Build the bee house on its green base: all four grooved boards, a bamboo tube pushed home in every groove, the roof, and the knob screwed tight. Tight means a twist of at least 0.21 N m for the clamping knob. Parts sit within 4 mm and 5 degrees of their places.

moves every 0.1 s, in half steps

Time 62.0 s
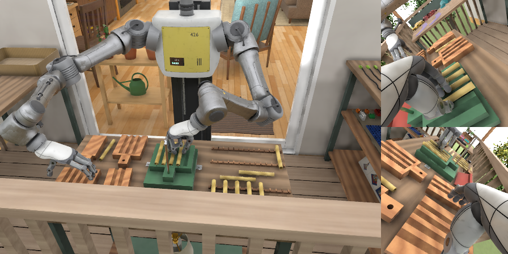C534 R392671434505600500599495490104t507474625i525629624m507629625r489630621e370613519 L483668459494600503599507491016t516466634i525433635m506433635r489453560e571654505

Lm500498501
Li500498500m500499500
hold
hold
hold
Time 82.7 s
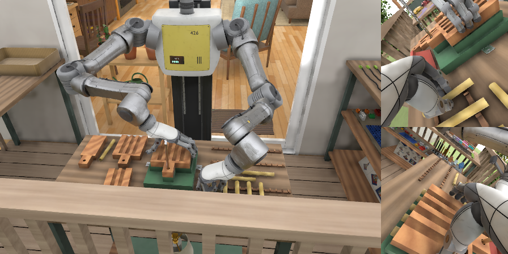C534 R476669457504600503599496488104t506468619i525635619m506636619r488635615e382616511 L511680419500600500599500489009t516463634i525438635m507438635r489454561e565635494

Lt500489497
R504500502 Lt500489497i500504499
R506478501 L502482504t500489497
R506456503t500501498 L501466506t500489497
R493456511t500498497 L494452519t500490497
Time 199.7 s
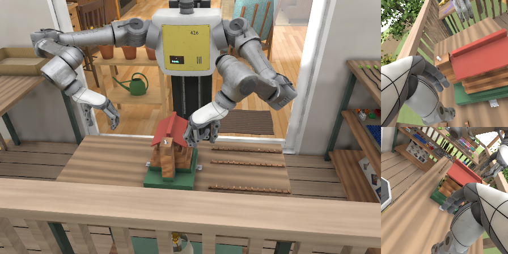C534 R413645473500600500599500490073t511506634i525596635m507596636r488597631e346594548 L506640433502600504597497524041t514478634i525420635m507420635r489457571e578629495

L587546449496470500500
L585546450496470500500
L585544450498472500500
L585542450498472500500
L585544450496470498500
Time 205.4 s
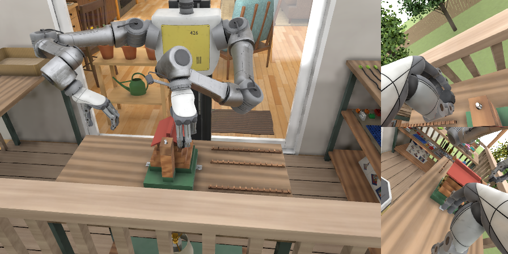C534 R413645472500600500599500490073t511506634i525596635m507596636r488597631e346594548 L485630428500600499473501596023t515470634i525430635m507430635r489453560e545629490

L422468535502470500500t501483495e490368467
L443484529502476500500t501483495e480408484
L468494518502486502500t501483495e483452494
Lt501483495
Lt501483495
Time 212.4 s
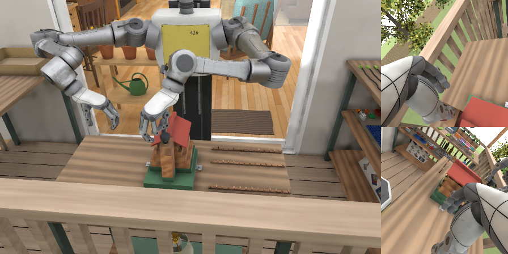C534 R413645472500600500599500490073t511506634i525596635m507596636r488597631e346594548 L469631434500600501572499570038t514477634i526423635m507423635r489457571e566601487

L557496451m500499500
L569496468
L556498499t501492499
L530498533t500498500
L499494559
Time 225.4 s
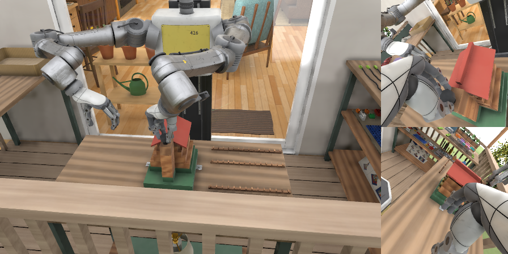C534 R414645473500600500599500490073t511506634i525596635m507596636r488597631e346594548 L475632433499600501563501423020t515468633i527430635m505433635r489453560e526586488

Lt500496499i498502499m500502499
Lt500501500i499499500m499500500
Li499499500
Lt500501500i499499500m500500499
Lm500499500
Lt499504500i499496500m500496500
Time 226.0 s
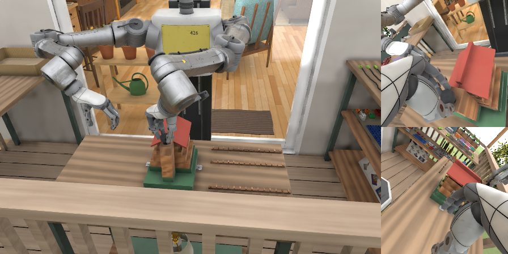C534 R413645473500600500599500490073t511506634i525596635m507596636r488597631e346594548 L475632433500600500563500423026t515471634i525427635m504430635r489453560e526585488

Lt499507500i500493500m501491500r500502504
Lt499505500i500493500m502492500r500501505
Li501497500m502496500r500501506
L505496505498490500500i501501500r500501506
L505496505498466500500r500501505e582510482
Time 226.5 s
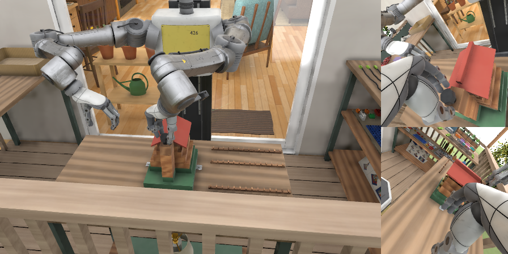C534 R413645473500600500599500490073t511506634i525596635m507596636r488597631e346594548 L474632433500600500565500424039t514476634i526421636m506422635r489455567e528586487

L507498507500446500500i500502500r500502504
L507498507500432502500
L505496505500416502500e625504503
L503496506500402502500r500500501
L503496506500394504500
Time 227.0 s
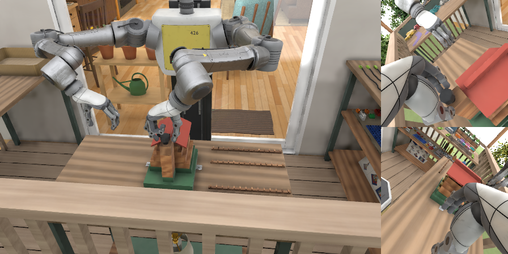C534 R414645472500600500599500490073t511506634i525596635m507596636r488597631e346594548 L475632433502600500598498479037t514476634i526422635m506422635r489457571e560585486

L500496504498394504500e583456522
L502496504498398504500
L500494504498402504500
L500496504498402502500
L500496504498404502500
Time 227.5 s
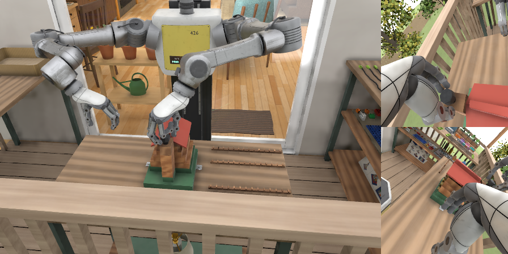C534 R413645473500600500599500490073t511506634i525596635m507596636r488597631e346595548 L475632433501600501577499563037t514476634i526422635m506422635r489456572e573572491

L500496504498432502500
L500496502498468502500
hold
hold
Li500501500m501501500
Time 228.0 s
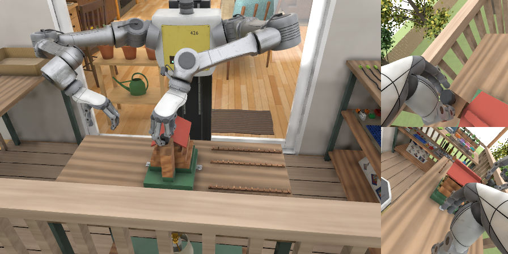C534 R414645472500600500599500490073t511506634i525596635m507596636r488597631e346594548 L475632433500600500554500584037t514476634i526422635m506422635r489456572e571570491

Lt501497501i500505500m501505500
Lt501496501i500505500m500505500
Lt501496500i500505500m500505500
Lt501495500i500505500m500505500
Lt501495500i500505500m500505500
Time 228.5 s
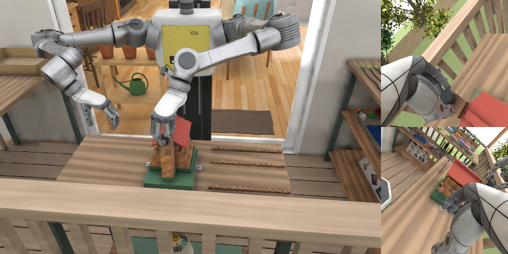C534 R413645473500600500599500490073t511506634i525596635m507596636r488597631e346594548 L475632433500600500554500584027t515472634i526428636m507428636r489456572e571570491

Li500501500m500501500
Lt501489497i499506498m499506497r500500499
Lt503474491i498514495m499513494r500500497
Lt504462483i497521492m499520491
L502496502500502500500t504462483r500500497
L502496502500532500500t504462483i496521493m499519492r500500497
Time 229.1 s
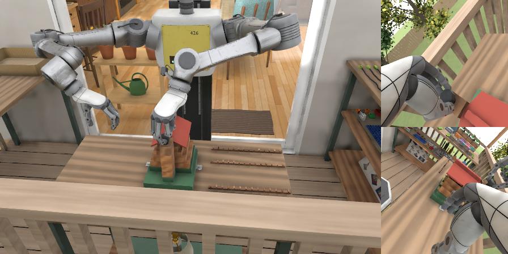C534 R414645473500600500599500490073t511506634i525596635m507596636r488597631e346594548 L475632433500600500555500584021t515468634i526430635m506431635r489456568e571570491

L502496502500568500500t504462483m499519491r500500497
L502498502500590500500t504462483i497522492r500500497
L502498502500596500500t504463483r500499497
L502498502500598500500t503464484i497524491r500499497
L500496504500598502500t503464484m502517492r500499497
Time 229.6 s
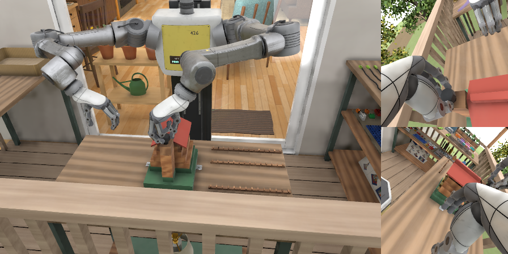C534 R414645472500600500599500490073t511506634i525596635m507596636r488597631e346595548 L476632433501600500596499528019t516466633i527428636m504434634r489456564e571577490

L497496508500574502500t503465484i496526490r500499497e450544482
L497496512500538502500t502466484i497528489m502513493e467520490
Lt502466484m500510494r500499499e483512494
Lt502466485r500499499
L500494518t504465484i498525492m500512493
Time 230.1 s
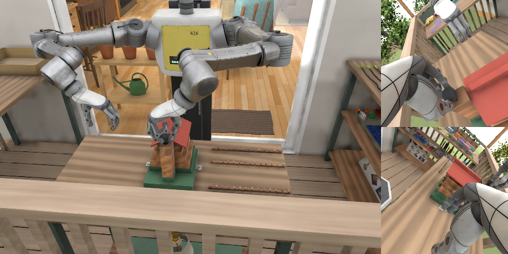C534 R413645472500600500599500490073t511506634i525596635m507596636r488597631e346594548 L475632432499600499600501496016t516465633i525427636m505438634r489454561e566582487

L503494506500500500500t504465484
Lt504465484
Lt504465484
Lt504466484
Lt504466484
L502496504500500500500t504466484i495525491
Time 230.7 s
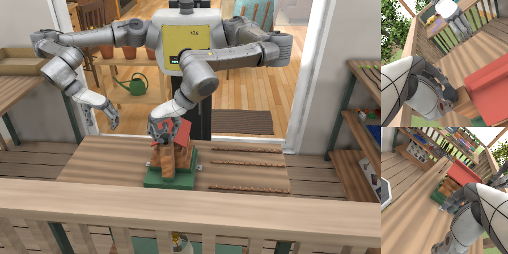C534 R413645472500600500599500490073t511506634i525596635m507596636r488597631e346594548 L475632431498600499600502497016t516465633i527427636m506438634r489454560e566583487

Lt504466484
Lt504466484
Lt504466484
L502498502500500500500t504466484
Lt504466484
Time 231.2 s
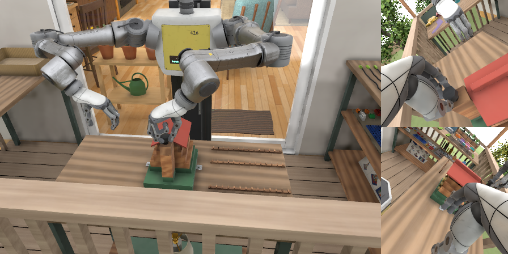C534 R414645473500600500599500490073t511506634i525596635m507596636r488597631e346594548 L475632431497600500600503497016t516465633i526427636m506438634r489454560e566583487

Lt504466484
Lt504466484
Lt503475491i498518495m500508495
Lt501493498i499505499m500502499
Lt500501500i500499500m500499500
hold
Li500499500m500499500
Lt500501500m500498500
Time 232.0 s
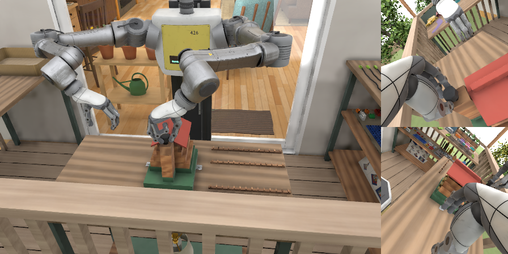C534 R413645472500600500599500490073t511506634i525596635m507596636r488597631e346594548 L475633431498600500600502497020t516467633i526424636m506437634r489454560e565583487

L502496504t500503500i499497500m500496500
Lt499508500i499494499m500488501r500501504
Li500495499m500485501r500501506
Lt499505501i500499499m500490501r500501506
Lt500499501i500504500m501503501r500502508
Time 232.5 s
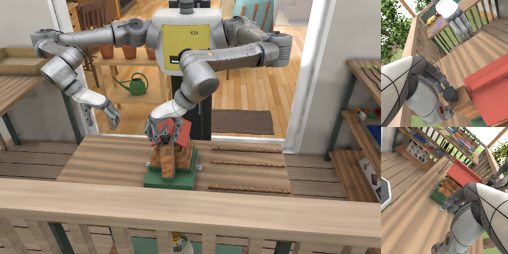C534 R413645473500600500599500490073t511506634i525596635m507596636r488597631e346594548 L475633431498600500600502497037t514475634i525420635m506423635r489455566e565583487

Lt501496501m501504500
Lt501495500i500504500m500505500
Lt501496500i500505500m500505500
Lt501496500i500505500
Li501500500m500505500
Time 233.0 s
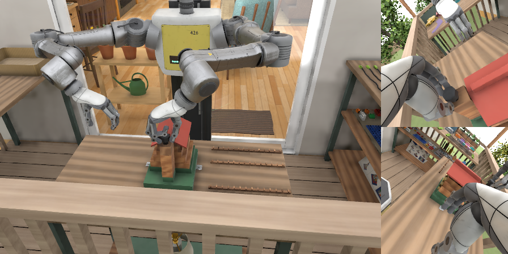C534 R413645473500600500599500490073t511506634i525596635m507596636r488597631e346594548 L475633431498600500600502497023t515468634i526425636m507431635r489457571e565583487

Lt500497500i500499500m500505500
Lt500499500m500505500
Lt500501500m500505500
Lt500494498i500505499m500503498
Lt501484495i499509498m499507496r500500497
Lt502481494i499510497m499508495
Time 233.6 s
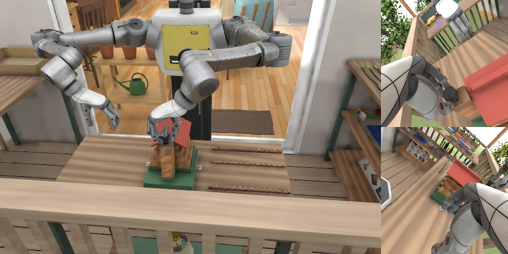C534 R413645472500600500599500490073t511506634i525596635m507596636r488597631e346594548 L475633431498600499600502497018t516466634i526426635m507437635r489457571e565583487

L503496506500506498500t502479493i498511497m499509496r500500497
L500494514500530496500t502476491i498514496m500507497r500500497
L496494521500550496500t502474489i498518495m500508496r500500497
L497494523502560498500t503471487i498520494m500509496r500500497
L501492522502560500500t504467485i499520494m500511494r500499497
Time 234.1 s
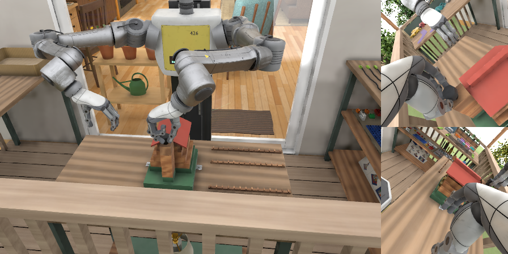C534 R413646472500600500599500490073t511506634i525596635m507596636r488597631e346594548 L475633431500600499595500470013t516463633i524425635m506443632r489457566e557585486

L501492522502558500500t504466484i499521494r500499497
L503492524502552498500t504465483i500523493m500511494r500499497
L505492524500534498500t504465483r500499497
Lt504465483i499523493m499508495
Lt504464482m498506496r500499499
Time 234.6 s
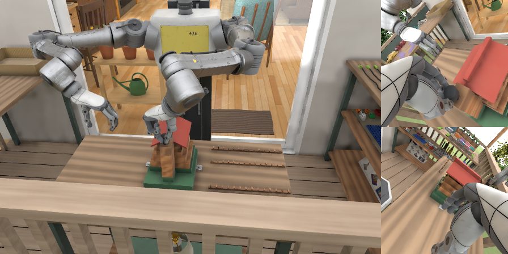C534 R413646472500600500599500490073t511506634i525596635m507596636r488597631e345594549 L473633431500600499581500441008t516463633i524427635m507450629r489455561e543586485

Lt504464482r500498499
L507494511500500500500t505463482
Lt505463482m500502499
Lt504464482
L508494513t504464482
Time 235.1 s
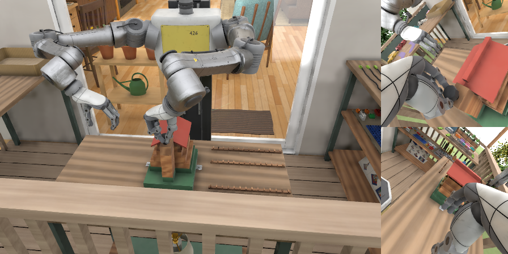C534 R413645472500600500599500490073t511506634i525596635m507596636r488597631e346594549 L474632431499600498581500441006t517462633i524426635m506453628r489453560e542586486

Lt504464482
L505496507500500500500t504465482
Lt504465482
Lt505463482i498525492m500504498
Lt504464482i498526492
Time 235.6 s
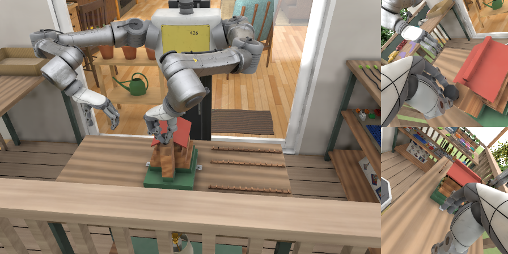C534 R414645473500600500599500490073t511506634i525596635m507596636r488597631e346594548 L474633430499600499581500442006t517461633i524425635m506453628r489453560e541587486

Lt504464482
L505496505500500500500t505463482i498527492
Lt505463482m499505498
Lt504464482i497528491
Lt505464482
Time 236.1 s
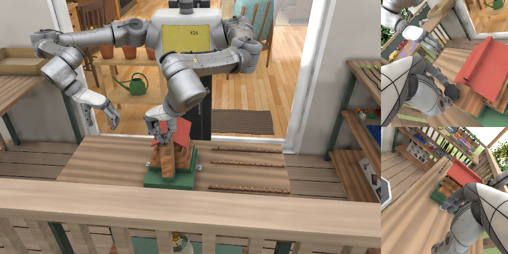C534 R413645472500600500599500490073t511506634i525596635m507596636r488597631e346594548 L474632430499600499582500442003t517459633i526424636m505455628r489453560e540586486

L503498510t504468486i497524493
Lt501485494i498512497m501501499
Lt500500499i500499500m500499500
Lt500500499m500499500
Lt500500499m499499500
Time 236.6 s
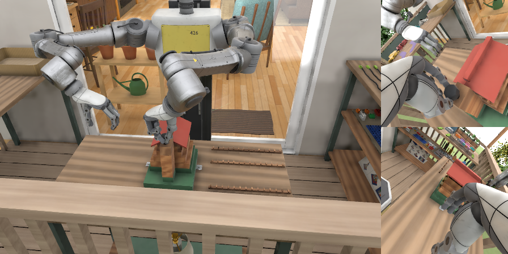C534 R413645472500600500599500490073t511506634i525596635m507596636r488597631e346594548 L474632430499600499581500442007t517462633i526423636m505454628r489453560e540587486

Li500499500m500498501
Lt500500499i500498500m499497501
Lt499505500i500495499m499491502r500501502
Lt498511500i500494499m499480504r500502505
Lt497515501i500493499m500478505r500501505
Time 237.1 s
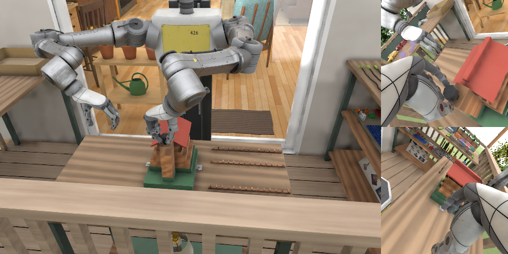C534 R414645473500600500599500490073t511506634i525596635m507596636r488597631e346594548 L474632430499600499581500442025t515470633i526417636m504440631r489455563e540587486

Lt498510501i500496500m501480505r500501506
Lt499504501i500499500m502488503r500501506
Li500502500m502493501
L505476511502504500500t500503500i500498500m502493500r500501503
L511448523i500498500r500501502
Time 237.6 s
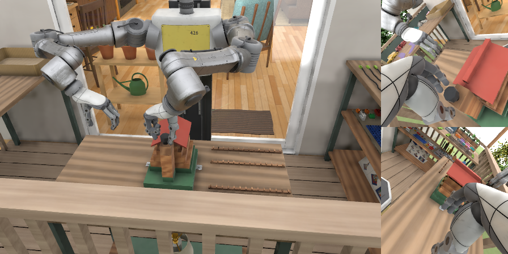C534 R413645472500600500599500490073t511506634i525596635m507596636r488597631e346594548 L474630431499600500580500440044t514478634i526414635m506421635r489456570e540586486

L517418524i500499500
L527400521500502498500i499502500
L528406515e497452510
L526426513i500503500
L519458510i500503500
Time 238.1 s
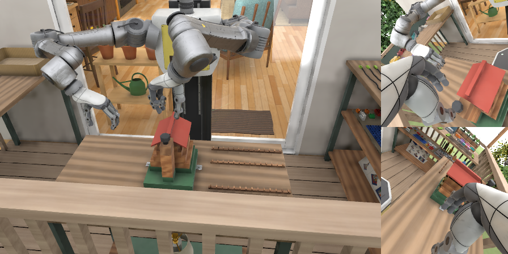C534 R413645473500600500599500490073t511506634i525596635m507596636r488597631e346594548 L480609435500600499580499439046t514480634i526416635m507419635r489457571e545575487

L511482507i500503500
L504494503
hold
hold
hold
hold
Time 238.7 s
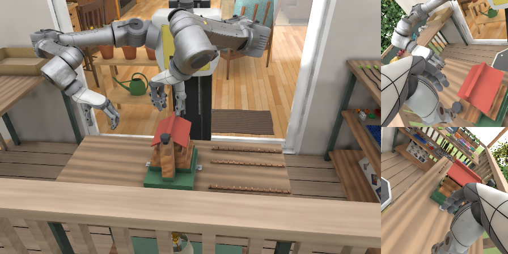C534 R413645473500600500599500490073t511506634i525596635m507596636r488597631e346594548 L480608435500600500580500439045t514480634i525418635m507419635r489457571e545574487

L505498505
hold
hold
hold
hold
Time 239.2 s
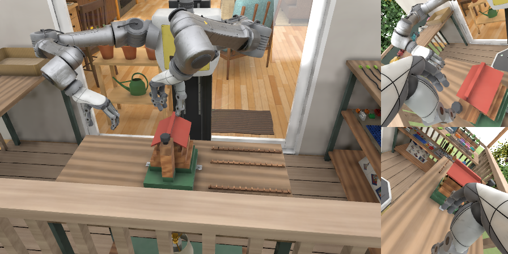C534 R413645473500600500599500490073t511506634i525596635m507596636r488597631e346594548 L480608436500600500580500439045t514480634i525418635m507419635r489457571e546574487

hold
hold
hold
hold
hold
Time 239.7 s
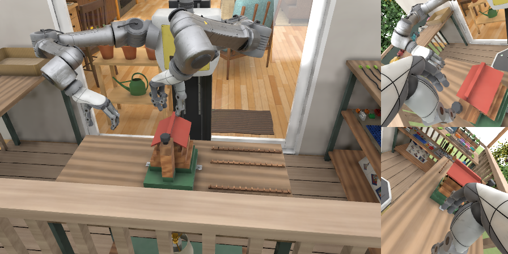C534 R413645473500600500599500490073t511506634i525596635m507596636r488597631e346594548 L480608436500600500580500439045t514480634i525418635m507419635r489457571e546574487

done
